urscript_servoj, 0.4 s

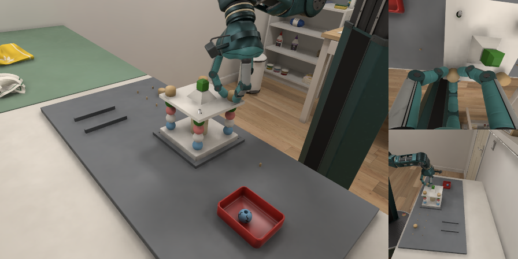R joints -36 7 101 38 -93 116, 330 261 152, -1 -1 -100, 29 -96 0, 21, tips 0 -19 152, 16 9 151, -17 10 152. Torso joints 836. Base. Camera 425 835 429, -1 -83 -56, -100 -2 5
servoj([-0.6196, 0.1201, 1.7640, 0.6565, -1.6222, 2.0196])
rq_move(219)
set_thumb([0.000, -0.019, 0.152])
set_index([0.016, 0.009, 0.151])
set_middle([-0.017, 0.010, 0.152])
set_torso([0.836])
set_base([0.000, 0.000, 0.0000])

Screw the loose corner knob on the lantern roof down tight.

servoj([-0.7454, -0.0026, 1.9135, 0.2104, -1.2410, 2.8286])
rq_move(244)
set_thumb([0.000, -0.016, 0.150])
set_index([0.011, 0.007, 0.149])
set_middle([-0.012, 0.007, 0.150])
